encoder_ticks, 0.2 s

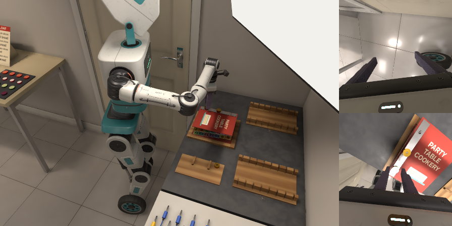R joints 80 9 -80 83 -101 97 64, 465 5 934, 0 0 -100, 13 -99 0, 38. L joints -24 20 -50 32 35 -17 -70, -180 325 394, -34 0 -94, 94 3 -34, 128. Torso joints 387. Base. Camera 359 -1116 1860, -7 74 -67, 100 8 -2
2960,2155,1134,2993,903,3149,2782,38,1776,2279,1475,2410,2451,1860,1250,128,387,0,0,2048

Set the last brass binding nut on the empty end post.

2974,2201,1143,3025,923,3160,2666,38,1774,2279,1477,2413,2446,1858,1253,128,387,0,0,2048
